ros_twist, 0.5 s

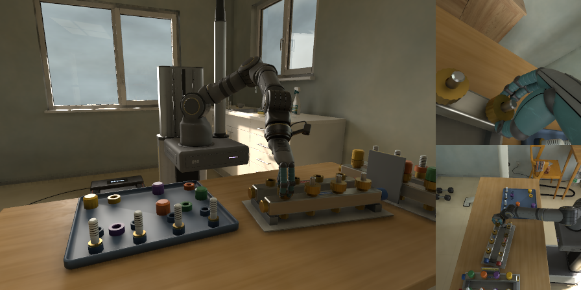R 600 31 83, -1 1 -100, 87 -50 -1, 26, tips 6 19 103, 21 58 105, 5 57 105. Base. Camera 1050 -327 307, -90 39 -21, 39 92 0

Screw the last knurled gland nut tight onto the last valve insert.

twist: {linear: {x: 0.001, y: 0.002, z: 0.000}, angular: {x: 0.00, y: 0.00, z: -0.05}}
gripper: {position: 0.012}
thumb: {thumb_x: 0.007, thumb_y: 0.003, thumb_z: -0.002}
index: {index_x: -0.001, index_y: -0.003, index_z: 0.001}
middle: {middle_x: 0.000, middle_y: 0.003, middle_z: 0.002}
cmd_vel: {linear: {x: 0.000, y: 0.000}, angular: {z: 0.000}}
